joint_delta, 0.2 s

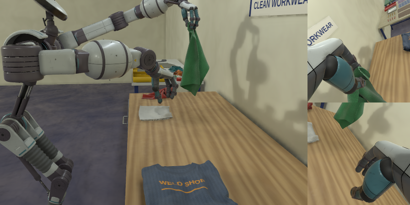R joints 128 76 -105 110 98 -41 -7, 702 -336 1081, 13 11 -99, 77 62 17, 43, tips 21 27 153, 30 90 155, 6 90 154. L joints 136 30 -90 56 128 -65 -34, 914 101 1392, 12 -22 -97, -47 84 -25, 3, tips 23 -43 153, 29 -67 155, 6 -65 155. Torso joints 466. Base. Camera 554 -1532 1417, 8 95 -29, 100 -8 0

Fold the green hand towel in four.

R501500500501499500502501t500500500i500500500m501500500 L500501500502500500500497t501472490i500519492m501509495 B501468500
